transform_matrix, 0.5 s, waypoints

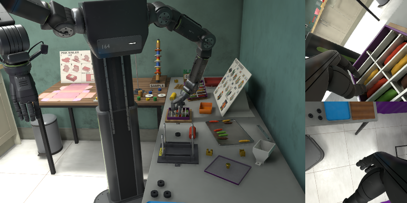R 421 -359 445, -70 -12 -71, 70 13 -71, 81, tips 13 -10 103, 18 89 104, 3 90 105, -11 90 102, -24 88 86. L -89 360 47, 21 -12 -97, 47 88 -1, 9, tips 13 -24 105, 13 -54 105, 5 -37 61, -8 -34 54, -18 -33 48. Base. Camera 1219 -265 716, -87 32 -37, 36 93 -6
right matrix: -0.175 0.697 -0.696 0.421 0.985 0.125 -0.122 -0.359 0.002 -0.706 -0.708 0.445; gripper: 0.081; thumb: 0.013 -0.010 0.103; index: 0.018 0.089 0.104; middle: 0.003 0.090 0.105; ring: -0.011 0.090 0.102; little: -0.024 0.088 0.086
left matrix: -0.859 0.467 0.212 -0.089 0.451 0.884 -0.120 0.360 -0.243 -0.008 -0.970 0.047; gripper: 0.009; thumb: 0.013 -0.024 0.105; index: 0.013 -0.054 0.105; middle: 0.005 -0.037 0.061; ring: -0.008 -0.034 0.054; little: -0.018 -0.033 0.048
base: 0.000 0.000 0.000

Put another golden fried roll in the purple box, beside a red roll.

right matrix: -0.175 0.697 -0.696 0.420 0.985 0.125 -0.122 -0.359 0.002 -0.706 -0.708 0.445
left matrix: -0.848 0.490 0.202 -0.082 0.475 0.872 -0.118 0.362 -0.234 -0.004 -0.972 0.073; gripper: 0.010; middle: 0.005 -0.037 0.062; ring: -0.008 -0.034 0.055; little: -0.018 -0.033 0.050
